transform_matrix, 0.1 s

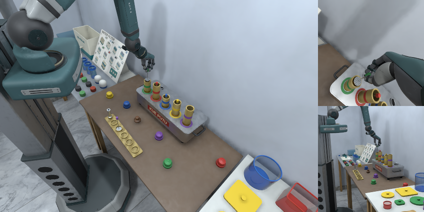R 458 291 294, 0 0 -100, 83 56 0, 4, tips 15 38 124, 25 57 126, 7 56 125. Camera 330 -589 900, 17 68 -72, 98 -18 6
matrix: -0.564 0.826 -0.003 0.458 0.826 0.564 -0.001 0.291 0.000 -0.003 -1.000 0.294; gripper: 0.004; thumb: 0.015 0.038 0.124; index: 0.025 0.057 0.126; middle: 0.007 0.056 0.125

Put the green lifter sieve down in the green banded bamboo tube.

matrix: -0.564 0.826 -0.002 0.458 0.826 0.564 -0.002 0.291 0.000 -0.003 -1.000 0.282; gripper: 0.000; thumb: 0.016 0.048 0.121; index: 0.023 0.050 0.124; middle: 0.007 0.053 0.123
